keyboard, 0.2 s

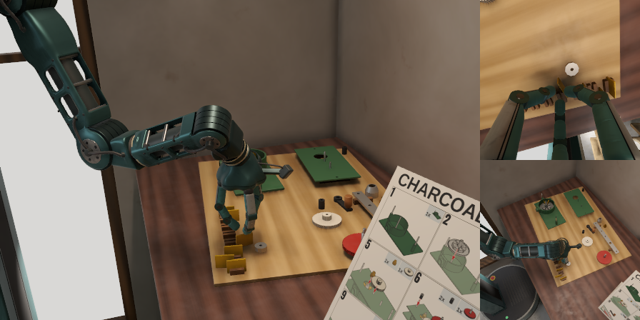R -18 504 919, 0 100 0, -64 0 -77, 17, tips 0 -18 153, 15 8 153, -14 8 152. Base. Camera 562, -2 37 93, 100 5 0

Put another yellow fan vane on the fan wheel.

> f3
